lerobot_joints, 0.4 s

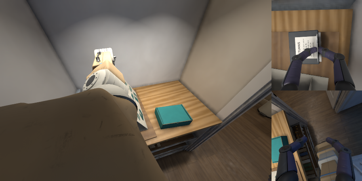R joints 113 -1 -99 104 -84 -4 -48, 408 -54 315, 42 -3 -91, -42 -89 -17, 54, tips 0 -36 146, 0 34 146. L joints -55 93 -33 49 -33 44 -20, -77 747 114, -37 -10 -92, -3 100 -9, 0, tips 0 9 144, 0 -5 143. Torso joints 631. Base. Head 72 41. Camera 41 85 689, 24 71 -66, 95 -32 0
{"right_j1.pos": 112.6, "right_j2.pos": -1.4, "right_j3.pos": -98.7, "right_j4.pos": 103.7, "right_j5.pos": -83.6, "right_j6.pos": -4.3, "right_j7.pos": -48.1, "right_grip.pos": 43, "right_thumb_x.pos": 0.0, "right_thumb_y.pos": -35.9, "right_thumb_z.pos": 145.7, "right_index_x.pos": 0.0, "right_index_y.pos": 34.5, "right_index_z.pos": 146.5, "left_j1.pos": -55.0, "left_j2.pos": 93.0, "left_j3.pos": -33.1, "left_j4.pos": 49.4, "left_j5.pos": -33.3, "left_j6.pos": 44.2, "left_j7.pos": -19.7, "left_grip.pos": 0, "left_thumb_x.pos": 0.0, "left_thumb_y.pos": 9.5, "left_thumb_z.pos": 143.7, "left_index_x.pos": 0.0, "left_index_y.pos": -5.2, "left_index_z.pos": 143.4, "t1.pos": 631.4, "forward.pos": 0.0, "left.pos": 0.0, "turn_left.pos": 0.0, "pan.pos": 71.5, "tilt.pos": 41.2}

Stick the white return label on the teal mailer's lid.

{"right_j1.pos": 112.7, "right_j2.pos": -1.4, "right_j3.pos": -98.6, "right_j4.pos": 103.8, "right_j5.pos": -83.7, "right_j6.pos": -4.2, "right_j7.pos": -48.0, "right_grip.pos": 43, "right_thumb_x.pos": 0.0, "right_thumb_y.pos": -36.0, "right_thumb_z.pos": 145.7, "right_index_x.pos": 0.0, "right_index_y.pos": 34.7, "right_index_z.pos": 146.5, "left_j1.pos": -66.2, "left_j2.pos": 94.7, "left_j3.pos": -29.5, "left_j4.pos": 50.3, "left_j5.pos": -22.8, "left_j6.pos": 46.4, "left_j7.pos": -11.3, "left_grip.pos": 0, "left_thumb_x.pos": 0.0, "left_thumb_y.pos": 9.7, "left_thumb_z.pos": 144.7, "left_index_x.pos": 0.0, "left_index_y.pos": -5.6, "left_index_z.pos": 144.3, "t1.pos": 631.2, "forward.pos": 0.0, "left.pos": 0.0, "turn_left.pos": 0.0, "pan.pos": 71.5, "tilt.pos": 41.2}
